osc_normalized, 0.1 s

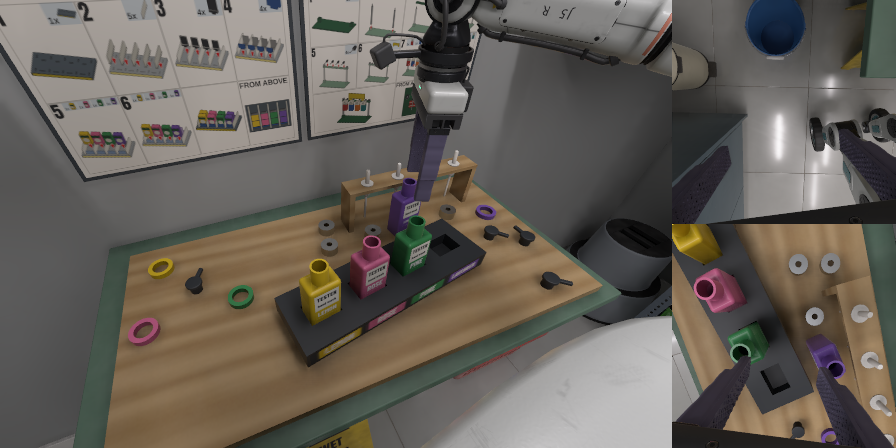R 448 -404 209, 0 1 -100, 82 -57 -1, 78. L 250 360 98, 0 0 -100, 0 -100 0, 128. Base. Head -32 42. Camera 141 -44 508, 63 -40 -67, -53 -85 0

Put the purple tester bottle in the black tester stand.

[0.044, -0.035, 0.003, 0.004, 0.004, -0.114, -0.22, 0.000, 0.000, 0.000, 0.000, 0.000, 0.000, -1.00, 0.000, 0.000, 0.000, 0.000, 0.000]
